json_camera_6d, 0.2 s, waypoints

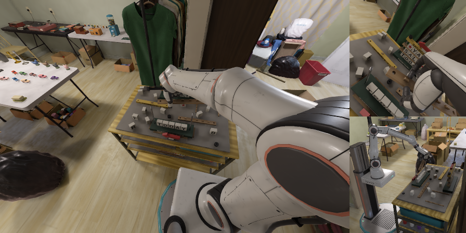R -29 -87 733, 1 63 78, -1 -78 63, 13, tips 24 43 154, 25 91 156, 9 64 89, -15 61 79, -31 59 72. Base. Head 13 52. Camera 799, 0 -61 -79
{"arm": {"position": [-0.029, -0.087, 0.733], "rotation": [-1.000, 0.019, 0.000, -0.015, -0.778, 0.627], "gripper": 0.013, "thumb": [0.024, 0.043, 0.154], "index": [0.025, 0.091, 0.156], "middle": [0.009, 0.064, 0.089], "ring": [-0.015, 0.061, 0.079], "little": [-0.031, 0.059, 0.072]}, "base": [0.000, 0.000, 0.000], "head": [0.224, 0.914]}

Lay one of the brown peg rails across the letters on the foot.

{"arm": {"position": [-0.098, -0.072, 0.732], "rotation": [-0.982, -0.140, 0.123, 0.186, -0.783, 0.594], "gripper": 0.000, "thumb": [0.026, 0.062, 0.146], "index": [0.027, 0.073, 0.148], "middle": [0.009, 0.064, 0.089], "ring": [-0.015, 0.062, 0.079], "little": [-0.030, 0.059, 0.072]}, "base": [0.000, 0.001, 0.000], "head": [0.222, 0.914]}
